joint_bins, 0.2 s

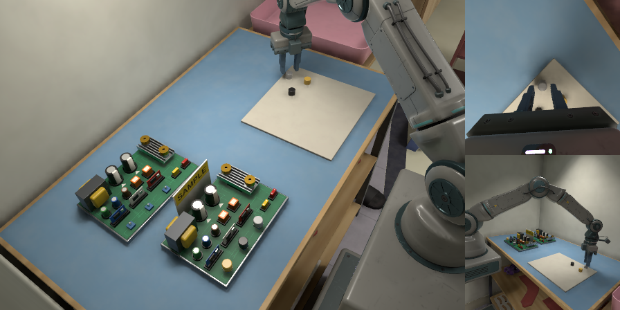R joints 32 56 -8 69 7 56 4, 577 -383 45, 0 0 -100, -70 -71 0, 33. Torso joints 458. Base. Camera 164 503 774, 39 -52 -76, -84 -54 -6

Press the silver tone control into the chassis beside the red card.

128 130 128 128 128 125 128 76 128 128 128 128
